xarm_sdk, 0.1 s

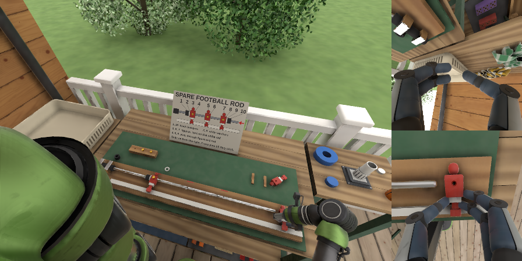R 470 -179 59, 16 1 -99, 28 -96 3, 19, tips 0 -22 145, 12 19 146, -12 9 146. L 150 688 184, 22 60 -77, -94 35 0, 18, tips 0 18 129, 12 -17 131, -12 -17 131. Base. Head 29 47. Camera 101 39 837, 60 33 -73, 48 -88 0
right.set_servo_cartesian([469.9, -179.4, 59.4, 178.1, -9.0, 16.5])
right.set_gripper_position(129)
right.move_thumb(0.0, -22.0, 145.0)
right.move_index(11.5, 19.5, 145.7)
right.move_middle(-11.5, 9.1, 146.5)
left.set_servo_cartesian([149.9, 688.4, 184.3, -179.8, 39.9, -110.1])
left.set_gripper_position(123)
left.move_thumb(0.0, 18.2, 129.4)
left.move_index(11.5, -17.3, 130.7)
left.move_middle(-11.5, -16.9, 130.8)
base.move(0.0, 0.0, 0.0)
head.move(28.5, 46.9)

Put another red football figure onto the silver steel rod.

right.set_servo_cartesian([468.4, -173.4, 58.2, 178.3, -9.0, 16.4])
right.set_gripper_position(29)
right.move_thumb(0.0, -14.0, 143.1)
right.move_index(11.5, 14.3, 143.9)
right.move_middle(-11.5, 1.2, 142.9)
left.set_servo_cartesian([150.0, 688.6, 184.5, -179.8, 39.9, -110.1])
left.set_gripper_position(125)
left.move_thumb(0.0, 18.4, 129.8)
left.move_index(11.5, -17.4, 130.7)
left.move_middle(-11.5, -16.2, 131.0)
